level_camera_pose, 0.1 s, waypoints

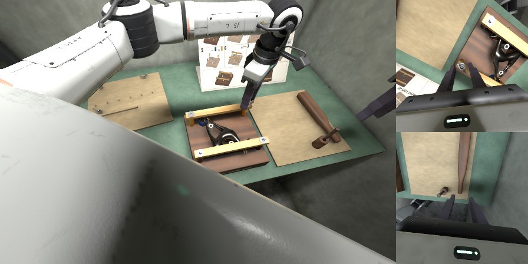R 524 377 289, 0 100 0, 98 0 18, 44. L 175 414 374, 0 100 0, -62 0 -78, 40. Base. Head 28 59. Camera 540, 0 86 51, 100 0 0
R631594322500600500598500518044 L544603343500600500438500422040 B500500500 E500500

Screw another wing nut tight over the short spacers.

L544603343500600500437500422040
